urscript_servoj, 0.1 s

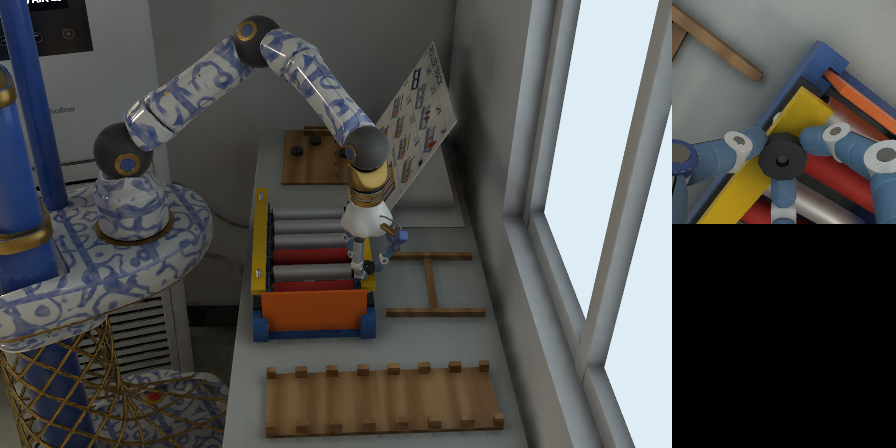R joints 10 51 -66 92 50 70 115, 374 -391 115, 2 -1 -100, -93 36 -2, 26, tips 0 -21 146, 18 10 146, -18 10 146. Torso joints 492. Base. Camera -302 -1437 1071, 41 71 -57, 87 -50 0
servoj([0.1702, 0.8912, -1.1584, 1.6112, 0.8772, 1.2186, 2.0033])
rq_move(209)
set_thumb([0.000, -0.021, 0.146])
set_index([0.018, 0.010, 0.146])
set_middle([-0.018, 0.010, 0.146])
set_torso([0.492])
set_base([0.000, 0.000, 0.0000])

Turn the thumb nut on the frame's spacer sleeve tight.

servoj([0.1537, 0.9261, -1.2020, 1.6099, 0.9146, 1.2494, 2.2789])
rq_move(235)
set_thumb([0.000, -0.014, 0.143])
set_index([0.008, 0.006, 0.142])
set_middle([-0.010, 0.004, 0.142])
set_base([0.000, 0.000, 0.0003])
